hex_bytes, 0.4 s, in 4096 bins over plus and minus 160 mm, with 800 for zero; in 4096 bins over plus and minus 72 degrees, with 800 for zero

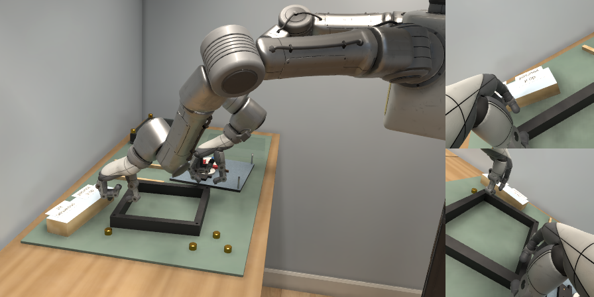R -10 568 1234, -1 99 -11, -99 1 11, 19, tips 16 26 122, 18 75 124, 7 47 80, -10 44 71. L -237 573 1100, 1 99 12, 100 0 -10, 20, tips 16 -25 122, 17 -76 123, 7 -47 80, -11 -43 72. Base. Camera 635, 2 35 94, 100 -6 0

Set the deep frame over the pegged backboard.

8F27F584F7FA7FD7E9CFE8008008008008008008008008008008008007EA7F57F97FB8057FCCE9800800800800800800800800800800800800800800800
